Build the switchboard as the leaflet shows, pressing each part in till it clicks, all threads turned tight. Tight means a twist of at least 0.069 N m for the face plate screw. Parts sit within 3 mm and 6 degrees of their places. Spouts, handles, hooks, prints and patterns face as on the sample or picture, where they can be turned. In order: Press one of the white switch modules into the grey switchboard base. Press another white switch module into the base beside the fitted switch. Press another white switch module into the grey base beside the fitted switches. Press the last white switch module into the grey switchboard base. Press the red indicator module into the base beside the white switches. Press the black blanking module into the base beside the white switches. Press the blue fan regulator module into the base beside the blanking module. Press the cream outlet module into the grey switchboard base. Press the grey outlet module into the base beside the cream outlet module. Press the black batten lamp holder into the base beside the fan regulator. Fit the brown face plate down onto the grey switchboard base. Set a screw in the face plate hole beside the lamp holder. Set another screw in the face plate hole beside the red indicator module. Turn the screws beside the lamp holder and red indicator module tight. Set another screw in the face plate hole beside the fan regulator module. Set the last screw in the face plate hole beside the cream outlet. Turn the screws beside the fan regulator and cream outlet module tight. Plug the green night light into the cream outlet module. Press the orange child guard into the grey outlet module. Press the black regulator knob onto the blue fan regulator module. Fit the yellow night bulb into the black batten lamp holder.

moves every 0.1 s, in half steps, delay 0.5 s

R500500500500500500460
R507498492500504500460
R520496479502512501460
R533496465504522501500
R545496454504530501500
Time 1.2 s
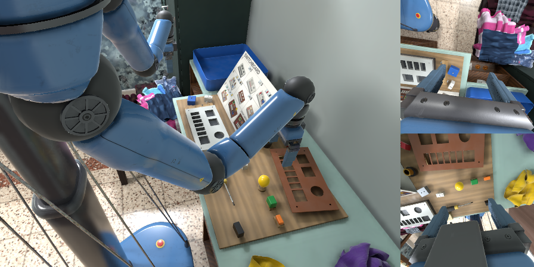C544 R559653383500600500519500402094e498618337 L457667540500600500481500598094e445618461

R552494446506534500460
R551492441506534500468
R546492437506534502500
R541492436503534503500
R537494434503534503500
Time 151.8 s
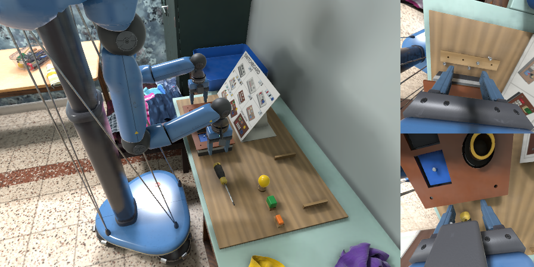C544 R515705431500600500597500524060e442656400 L494706517500600500597500523060e415656506

R497498508 L501498492
R496498513 L503498486
R498500512 L504500489
R499500508 L503500492
R503500505 L506500496
R504500506 L508500496
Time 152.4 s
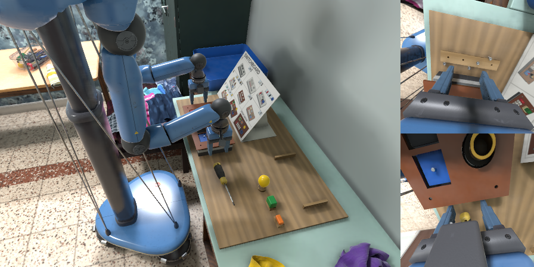C544 R515706431500600500597500524060e442655400 L494706517500600500597500523060e415656506

R503504505 L506504496
R501506504 L503506497
R498508506 L501508496
R498512506 L501512496
R499514504 L502514494
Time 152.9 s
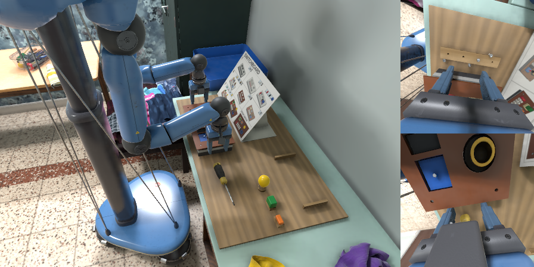C544 R515706433500600499597500524060e443656400 L495706515500600501597500524060e416656507

R499512504 L501512496
R499506502 L501506498
R500500500 L500500500
R501500496 L499500504
R503498492 L497498508
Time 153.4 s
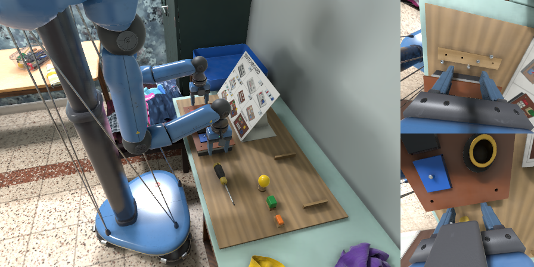C544 R515709433500600499597500524060e443656400 L495709515500600501597500523060e416656507

R500498494 L498498506
hold
hold
hold
R502482501500500500492 L497482508500500500492
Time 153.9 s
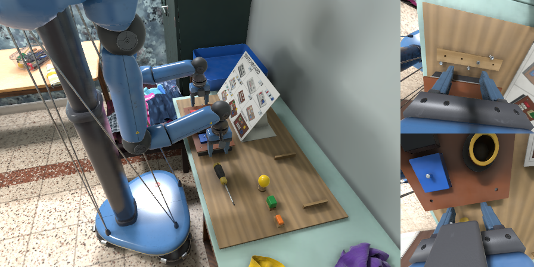C544 R515709433500600500597500524060e442656400 L495709516500600500597500523060e416656507

R501462504 L496466520500498500500
R498442518500494500500 L489464545500494500500
R495432534500488500500 L483470570500492500500
R492442561500478500500 L478482590500492500492
R491458583500470500492 L475492601502490501500
R492478594499466502500 L473498605501490503492
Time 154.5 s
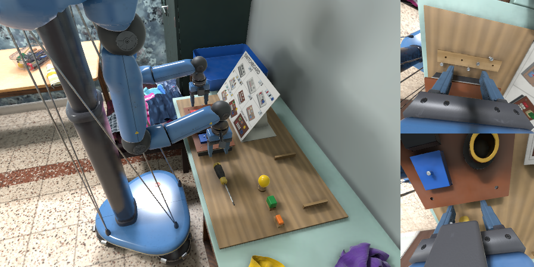C544 R515707432500600500597500524060e443656400 L495707517500600500597500523060e416656506

R490494598499464502492 L476500604501490503500
R488500597502464501500 L476502602502490501492
R489500595502464501492 L476504595502492501500
R489500595500464500500 L480508578502492501492
R488500597502466501492 L485512558502494501500
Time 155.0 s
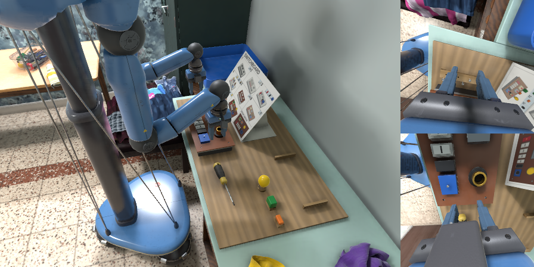C544 R514693445501600500592499539043e449656403 L490701537501600500595500530044e418656505

R490498598502466501500 L491512533502498501497
R490498598502464501497 L498508512
R489500595502464501500
R489500595502464501500
R489498595500464500500
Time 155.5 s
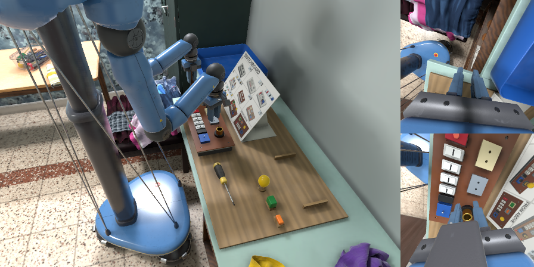C544 R511692472500600499573500568027e460654415 L484702563500600500592500539020e425656510

R488500597501466498500
R489512595503466499500
R490526592502466501500
R494548574502474501500
R495568551502482501500 L500500500
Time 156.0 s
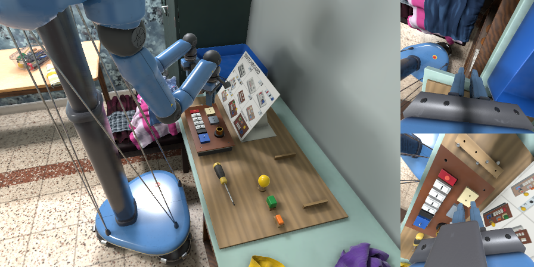C544 R508692500500600500546500589017e467648433 L483704567500600500592500539017e427656512

R497568527502490501500
R499554510503496499500
R500534500
R503516499
R502506501
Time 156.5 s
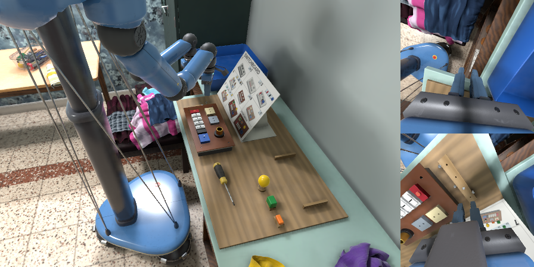C544 R505698525500600499516501599017e472637453 L483704567500600500592500540017e426656512

R500502500500500500500
hold
hold
R499508497
R499514497
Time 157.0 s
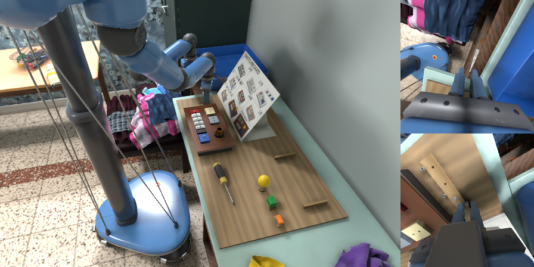C544 R505711529500600500511500599017e473633458 L483704567500600500592500539017e427656512

R498512499
R500508500
R500504500
hold
hold
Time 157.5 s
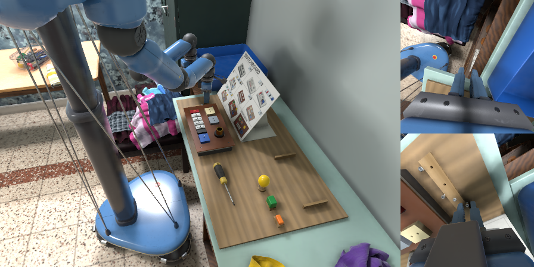C544 R505712528500600500511500599017e473633458 L483704567500600500592500540017e427656512

R500500500500500500493
hold
R500500500500500500493
hold
R500500500500500500497
hold
R500498500500500500497
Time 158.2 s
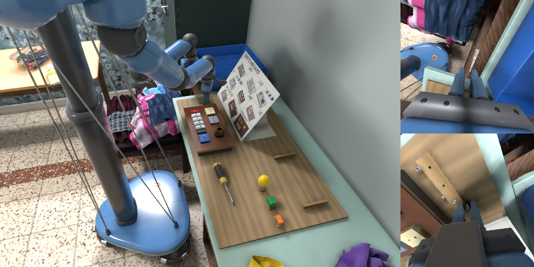C544 R505714528500600500511500599017e473632459 L483704567500600500592500540017e427656512

hold
R500500500500500500497
R498500499500500500497
hold
R500500500
hold
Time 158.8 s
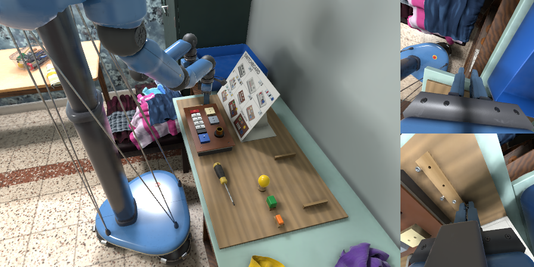C544 R505714529500600500511500599008e474632459 L483704567500600500592500540017e427656512

hold
R501482498
R501462496 L499498497
R503444484500498500500 L499492483
R508432465500496500500 L497484465
R517442438500494500500 L495486439
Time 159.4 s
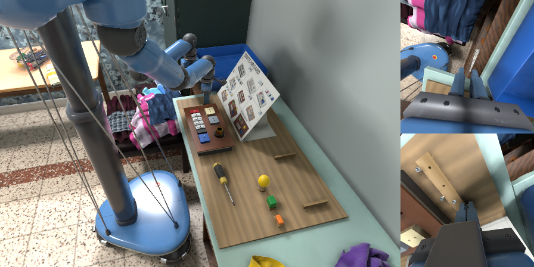C544 R505714529500600500511500599007e474632459 L483704567500600500592500540017e427656512

R522458415500490500500 L495494414
R526476403498488499500 L496498399
R527490399497488501500 L494502392
R527496399499488502500 L494504392
R527496399500490500500 L493506394498498499500
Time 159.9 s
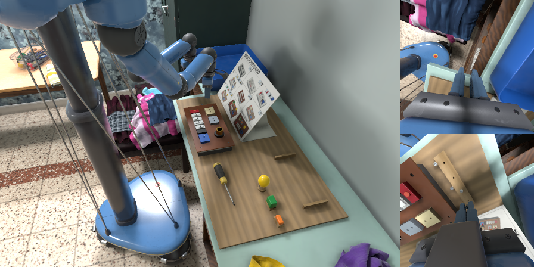C544 R506701523500600501509499600007e472637452 L482702562500600501592500540017e425656510

R527496401498490499500 L494512397
R527496399498488499500 L494520403498500499500
R527494399498488499500 L496532429
R527494399498488499500 L498538455
R529496402498488499500 L499530478
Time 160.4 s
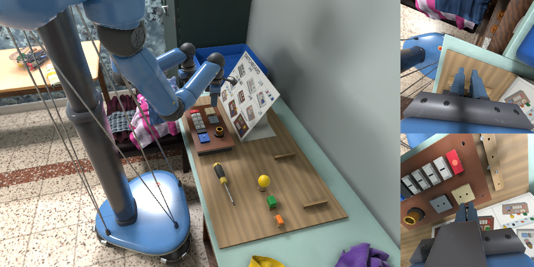C544 R514696496500600501498499600007e469648433 L481702534499600501592500540017e410655501

R526498403498488499500 L500516494
R525508405500490500500
R525518413500490500500
R517530438498492499500
R510538465
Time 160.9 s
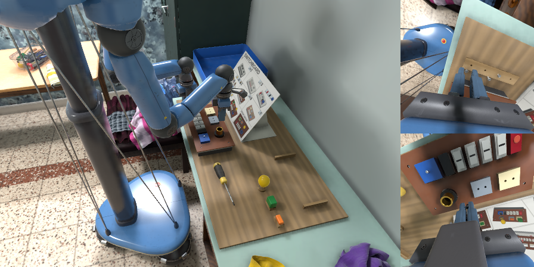C544 R522694466500600500486500599007e463654415 L479710514500600501592500540017e400653505

R505530485 L500500500
R501514496
R500504500
hold
hold
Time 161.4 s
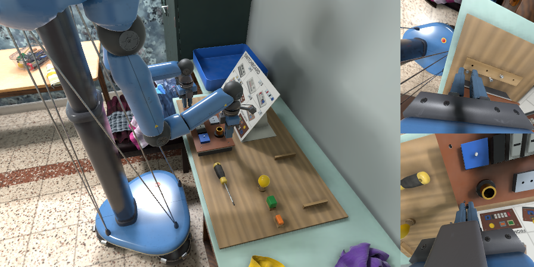C544 R527699447500600500478500598007e459655408 L479711514500600500592500540017e400653505

R502502501 L500508500
R501506503 L500516500
R501508503 L500514500
R500508500 L500508500500500500493
R500508500
R498508499 L500502500500500500493
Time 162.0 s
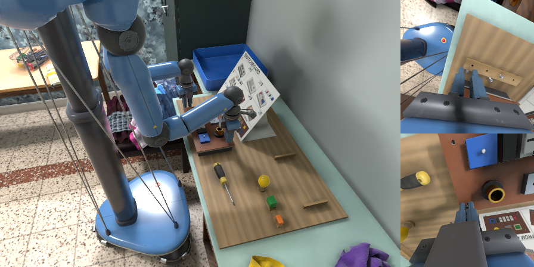C544 R527702445500600500478500598007e458655408 L479711514500600500592500540017e400653505

R498508499 L500500500500500500495
R500506500
R500504500
hold
L500500500500500500497
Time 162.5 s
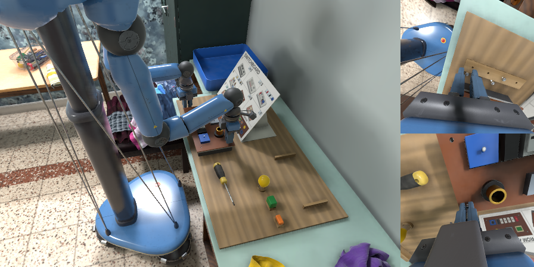C544 R527704446500600500478500598007e457655408 L480714514500600500592500540010e400653505

hold
L501498498
L502482501
L502464501
L501446496500498500500
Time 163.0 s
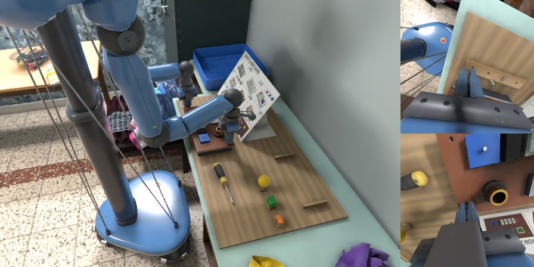C544 R527705446500600500478500598007e457655408 L479714514500600500592500540008e400653505

L501440490500494500500
L506460477500482500500
L508484463500470500500
L508498458499468502500
L507502460499470502500
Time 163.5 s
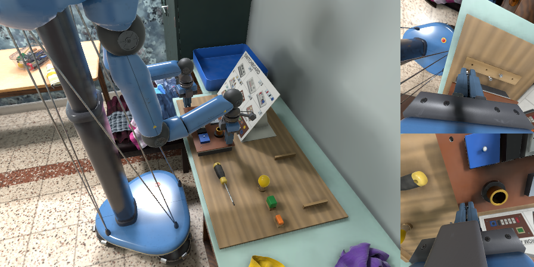C544 R527705446501600500478500598007e457655408 L479708514500600500592500540008e400653505

L504504474500480500500
L504504489498490499500
L501502496498496499500
hold
hold
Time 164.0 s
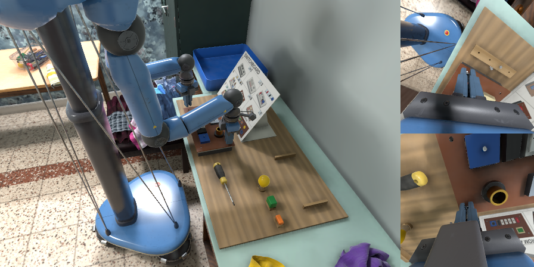C544 R527705446500600500478500598007e457655408 L481701505500600501580500559008e402653508

hold
L502504501
L504508501
L502510501
L500510500
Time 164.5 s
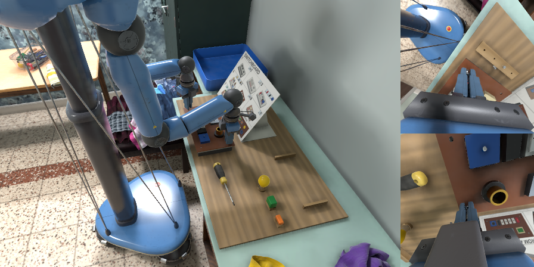C544 R527705446500600500478500598007e457655408 L481702503500600500576500565008e402654509

L500508500
L500508500
L500508500
L502508501
hold
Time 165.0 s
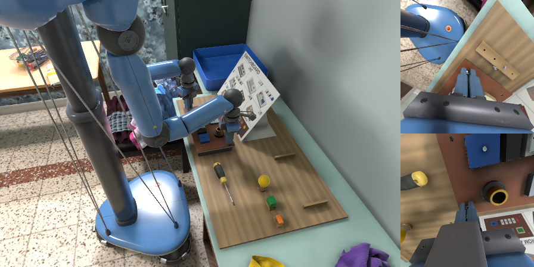C544 R527705446500600500478500598007e457655408 L482704503500600500576500565008e403654509

hold
R500506500499546502500 L502506501500546500500
R500506500499592502500 L502506501500592500500
R500506500500608500500 L502506501500608500500
R500506500500610500500 L502506501500610500500
